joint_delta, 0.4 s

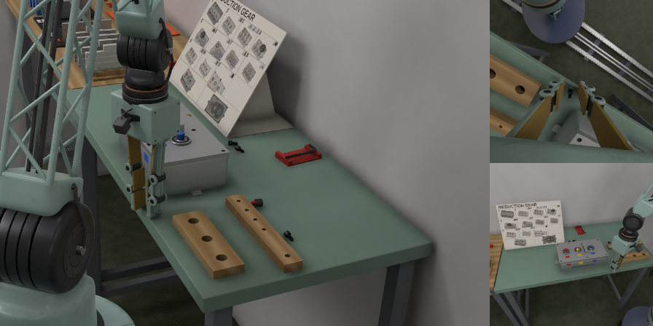R joints 41 18 144 0 18 24, 357 -282 26, 0 0 -100, 90 43 0, 34. Torso joints 26. Base. Camera -1006 161 869, 80 -39 -46, -41 -91 5

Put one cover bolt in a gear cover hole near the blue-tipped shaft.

R500500500500500500466 B500500500
